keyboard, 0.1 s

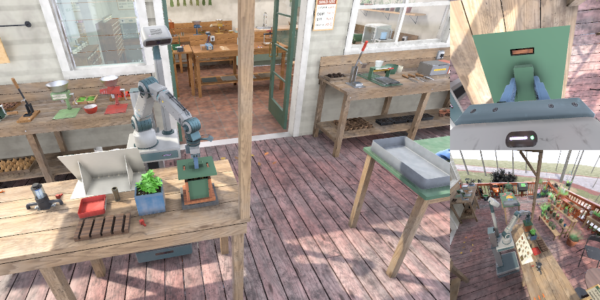R -175 807 1226, 1 100 0, 20 0 -98, 36. Base. Camera 1034, -1 51 86, 100 3 0

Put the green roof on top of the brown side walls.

> f3 x10
